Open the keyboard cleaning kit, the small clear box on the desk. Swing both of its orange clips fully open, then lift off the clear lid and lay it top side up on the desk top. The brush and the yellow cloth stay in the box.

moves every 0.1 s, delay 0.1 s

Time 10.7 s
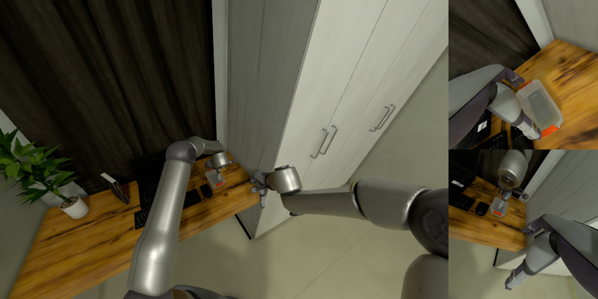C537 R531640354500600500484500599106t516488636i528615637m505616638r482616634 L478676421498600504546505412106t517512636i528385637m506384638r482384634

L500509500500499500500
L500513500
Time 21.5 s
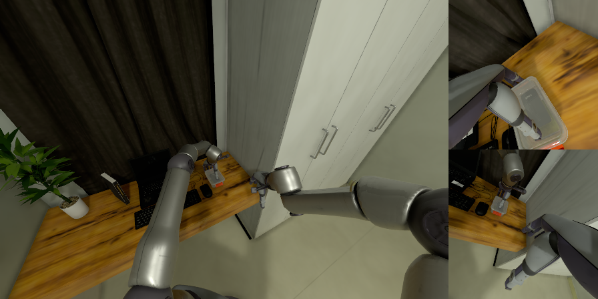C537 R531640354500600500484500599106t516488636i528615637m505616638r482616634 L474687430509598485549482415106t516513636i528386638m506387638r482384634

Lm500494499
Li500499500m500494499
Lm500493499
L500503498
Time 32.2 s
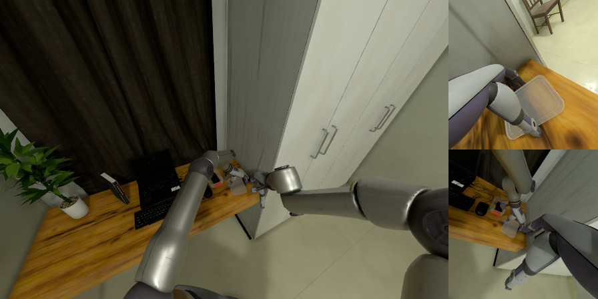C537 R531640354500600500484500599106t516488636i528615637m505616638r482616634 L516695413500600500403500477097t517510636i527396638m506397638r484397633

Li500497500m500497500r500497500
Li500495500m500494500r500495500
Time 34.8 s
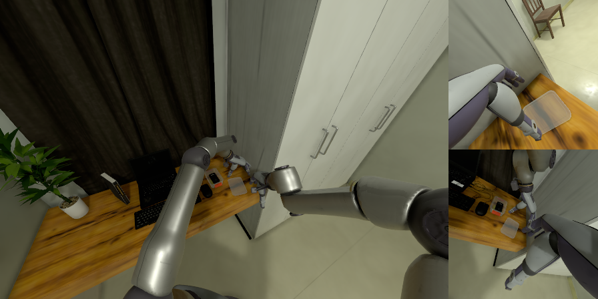C537 R531640354500600500484500599106t516488636i528615637m506616638r482616634 L516670414500600500403500477106t517512636i528385637m505384638r482384634

hold
hold
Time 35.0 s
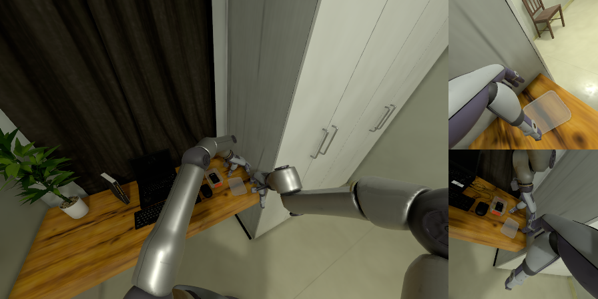C537 R531640354500600500484500599106t516488636i528615637m506616638r482616634 L516670414500600500403500477106t517512636i528385637m505384638r482384634

hold
hold
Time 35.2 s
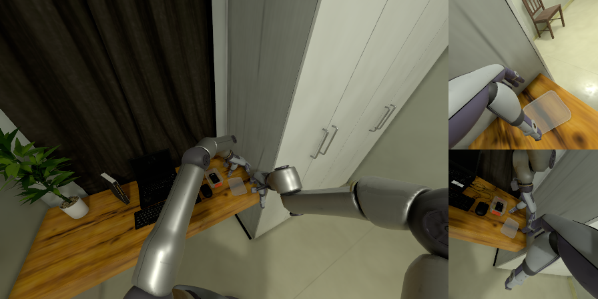C537 R531640354500600500484500599106t516488636i528615637m505616638r482616634 L516670414500600500403500477106t517512636i528385637m505384638r482384634

done
